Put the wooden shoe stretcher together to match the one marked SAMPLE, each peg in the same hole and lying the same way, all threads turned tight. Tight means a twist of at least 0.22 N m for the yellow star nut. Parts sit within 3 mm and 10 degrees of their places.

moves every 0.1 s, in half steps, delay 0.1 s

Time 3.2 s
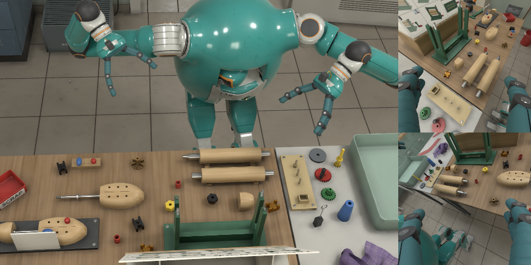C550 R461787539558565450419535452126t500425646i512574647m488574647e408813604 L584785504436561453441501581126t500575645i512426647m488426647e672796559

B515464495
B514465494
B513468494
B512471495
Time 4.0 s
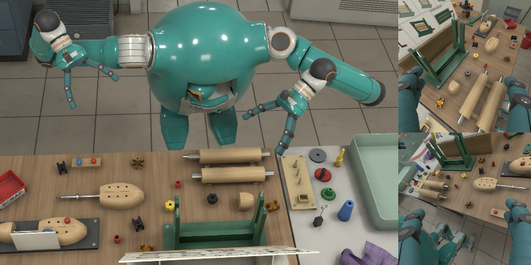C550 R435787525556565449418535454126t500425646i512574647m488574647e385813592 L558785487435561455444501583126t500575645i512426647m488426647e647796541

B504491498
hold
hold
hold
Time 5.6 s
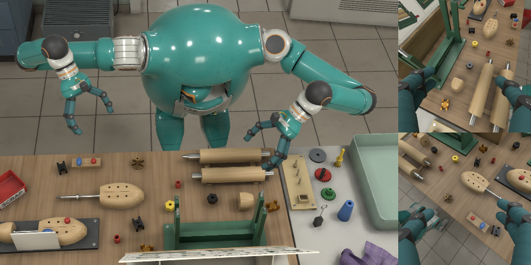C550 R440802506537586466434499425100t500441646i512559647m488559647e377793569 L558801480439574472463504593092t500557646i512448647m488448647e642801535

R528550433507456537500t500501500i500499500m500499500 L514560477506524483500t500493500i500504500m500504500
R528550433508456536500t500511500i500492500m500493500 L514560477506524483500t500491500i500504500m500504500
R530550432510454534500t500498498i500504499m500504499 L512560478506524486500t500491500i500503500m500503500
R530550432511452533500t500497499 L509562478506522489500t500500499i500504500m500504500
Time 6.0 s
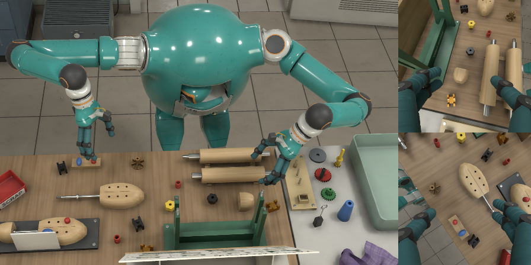C550 R446814492521596482464490407088t500447646i512552647m488552647e382774549 L561814475444582487481503598076t500549646i512455647m488455647e638804531

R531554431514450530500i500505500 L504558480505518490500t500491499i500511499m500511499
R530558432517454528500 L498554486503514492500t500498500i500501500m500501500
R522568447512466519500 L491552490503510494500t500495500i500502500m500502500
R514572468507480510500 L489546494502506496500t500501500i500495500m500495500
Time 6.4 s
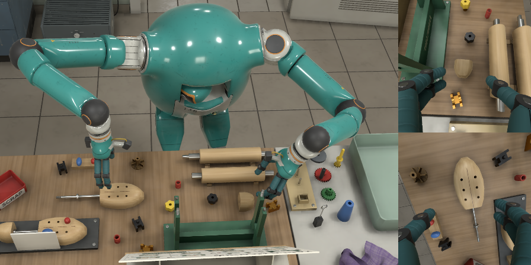C550 R452826478502600498500498400097t500442646i512557647m488556646e397757529 L562827472449586497494500600065t500543646i512461647m488461647e633808528

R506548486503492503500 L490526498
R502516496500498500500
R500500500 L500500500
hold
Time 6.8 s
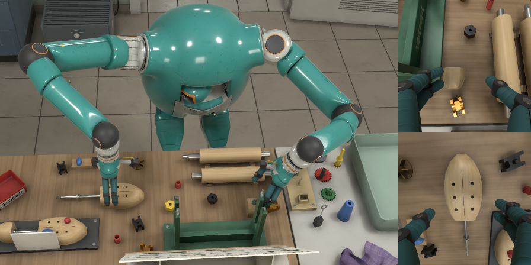C550 R453835475500600500507500400097t500442646i512557647m488556646e400757525 L560832471450587498496500600069t500543645i512458646m488458646e632809527

hold
hold
R497522500 L511506498493494507500t500499500i500501500m500501500
R494542500e499512493 L521514494485490514500t500491500i500506500m500506500
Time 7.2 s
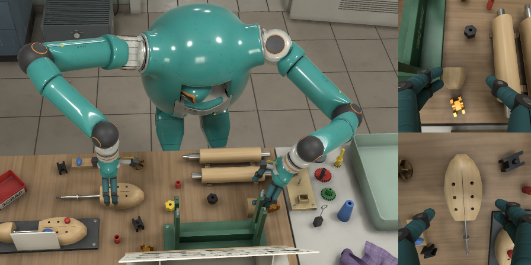C550 R452836475500600500506500400097t500442646i512557647m488556646e400757525 L561832471448586495494502600069t500543645i512458646m488458646e634810529

R496546501 L526518493484488518500t500497500i500503500m500503500
R497538500 L520518492485488516500t500493500i500506500m500506500
R497536500 L512522492488490514500t500501500i500501500m500501500
R500532500 L505520493490492509500t500501500
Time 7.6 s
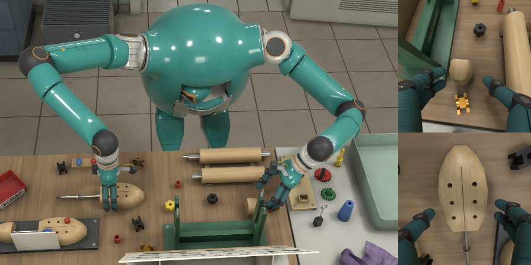C550 R452845475500600500506500400097t500442646i512557647m488556646e401759523 L565836469440578482485512598057t500537646i512463647m488463647e639816539

R500520500 L502514496494496505500
R500506500
hold
hold
Le504490499
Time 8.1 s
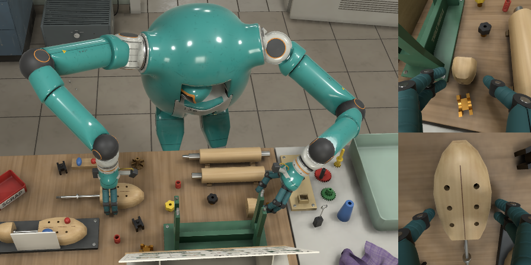C550 R452848475500600500506500400097t500442646i512557647m488556646e401759522 L565838468438576479483514598060t500539646i512462646m488462646e640818541

L497500500e511474500
Le517460501
Le517458501
hold
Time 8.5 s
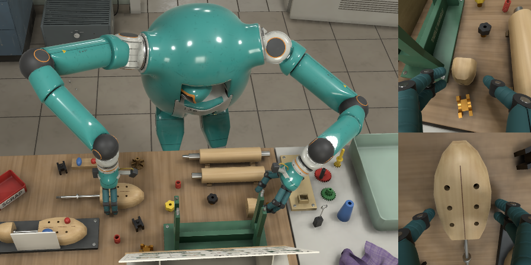C550 R452848475500600500506500400097t500442646i512557647m488556646e401759522 L565838468438576479483514598060t500539646i512462646m488462646e643811541

hold
hold
L493510498
L486520494
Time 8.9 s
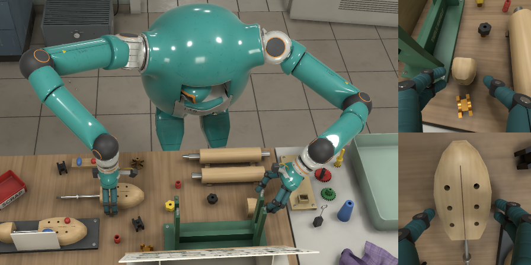C550 R452848475500600500506500400097t500442646i512557647m488556646e401759522 L565838468438576479483514598060t500539646i512462646m488462646e643811540

L482524492
L482522492
L480522494
L482520495
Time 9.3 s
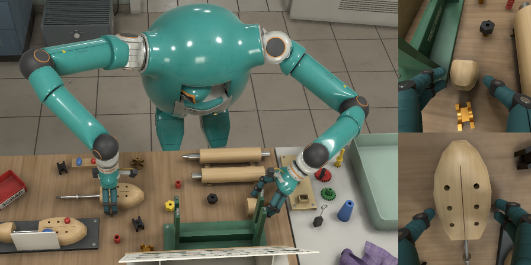C550 R452848475500600500506500400097t500442646i512557647m488556646e401759522 L561843466438576479483514598060t500539646i512462646m488462646e640814538

L489512497
hold
hold
Rt500506500i500496500m500495500 Lt500496500i500504500m500504500
Rt500507500m500494500 L501502499t500495500i500505500m500505500
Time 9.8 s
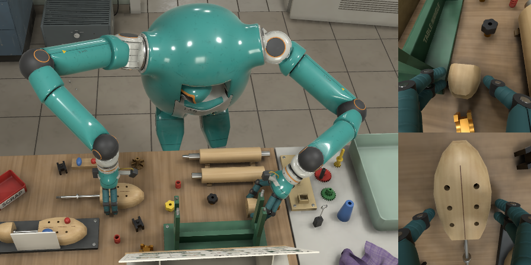C550 R452848475500600500506500400097t500442646i512557647m488556646e401759522 L559845466438576479483514598059t500539646i512462646m488462646e640815538

Rt500505500i500496500m500494500 Lt500495500i500505500m500505500
Ri500495500m500494500 Lt500495500i500505500m500505500
Rm500494500 Lt500495500i500505500m500505500
Rt500501500i500495500m500494500 Lt500499500m500505500
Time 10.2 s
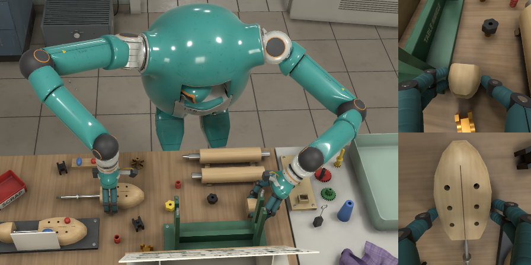C550 R452848475500600500506500400085t500448646i512551647m488549646e401759522 L559845465438576478483514598049t500533646i512468647m488466647e640815538

Rt500503500i500495500m500494500 Lt500495499m500502499
Rt500504500i500495500m500495500 Lt500485496i500512497m500509498
Rt500504500i500495500m500495500 Lt500476492i500519495m500515496
Rt500504500i500495500m500495500 Lt500479494
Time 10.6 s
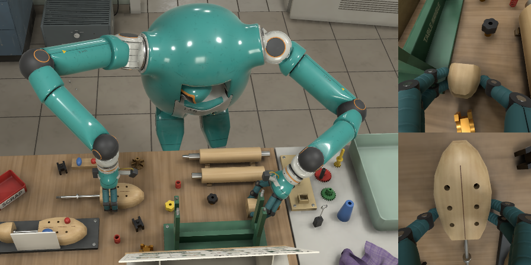C550 R452848475500600500506500400076t500451646i512546647m488542646e401759522 L559845466438576479483514598044t500531645i512468647m488470646e639815538

Rt500504500i500501500m500495500 Lt500480494i500518496m500513497
Rt500499500i500499500m500499500 Lt500483496i500517497m500512498
Rt500511499i500491499m500492499 Lt500484496i500515497m500510498
Rt500522497i500482498m500483498 Lt500485496
R500496500t500530495i500477497m500477496 L501498501t500486497i500514497m500509498
R500474500500502500500 L501484510t500487497i500513497m500508498
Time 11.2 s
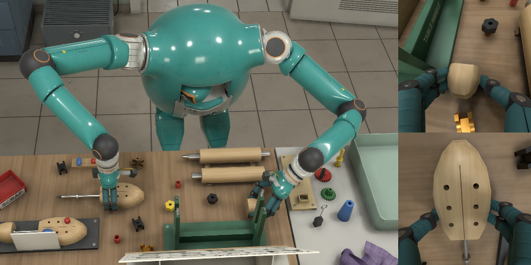C550 R452848475500600500506500400069t500455645i512543646m488539646e401759522 L559845466438576479483514598044t500531645i512468647m488471646e640815538

R500452503500508500500t500531494i500475496m500475495 L503466521
R497444506500530503500 L501450534t500488497i500512498m500507499
R495448507500554503500 L495446542e521464514
R494458508500566503500 L486452538501502499500
